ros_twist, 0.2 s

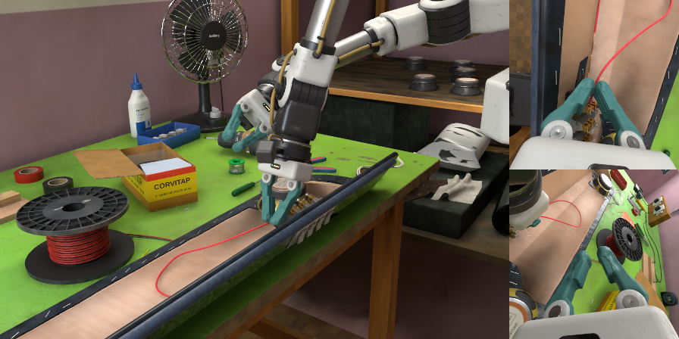R 508 310 162, -6 92 -40, 52 37 77, 9. L 394 359 68, 3 37 -93, 100 -8 0, 0. Camera -53 956 423, 59 -73 -35, -78 -62 -3

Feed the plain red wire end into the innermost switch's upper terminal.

right_twist: {linear: {x: 0.000, y: 0.000, z: 0.000}, angular: {x: 0.00, y: 0.00, z: 0.00}}
right_gripper: {position: 0.009}
left_twist: {linear: {x: -0.001, y: -0.006, z: -0.001}, angular: {x: 0.00, y: 0.00, z: 0.00}}
left_gripper: {position: 0.000}
